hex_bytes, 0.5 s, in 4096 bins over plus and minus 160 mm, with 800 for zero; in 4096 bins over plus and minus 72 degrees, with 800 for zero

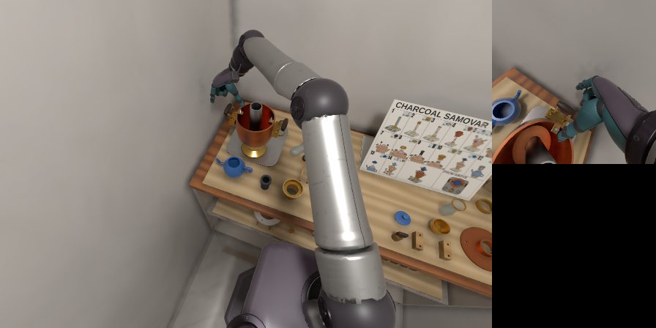R -70 600 623, 11 99 -8, -95 13 29, 72, tips 15 -13 123, 15 105 124, 6 44 75, -10 41 66, -21 39 60. Base. Camera 857, 0 86 51, 100 0 0

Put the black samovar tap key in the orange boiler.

98858F5C48008018078087FF8BD8147FB6F381A800800800800800800800800800800800800
